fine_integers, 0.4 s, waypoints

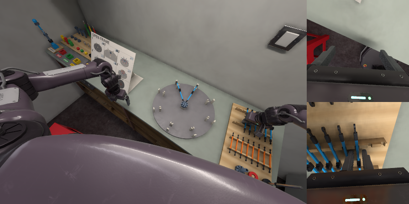R 514 -471 803, 25 -6 -97, 23 97 0, 20. L 436 332 828, 0 0 -100, 0 -100 0, 110. Base. Camera 121 17 1483, 49 13 -86, 26 -96 0
51437,-47081,80328,3351,28600,-449,1973,43587,33218,82846,31410,4,-24,11000,0,0,0

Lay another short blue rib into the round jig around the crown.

51403,-47113,79781,3354,28579,-437,0,43570,33260,82839,31406,4,-7,11000,1,12,-2
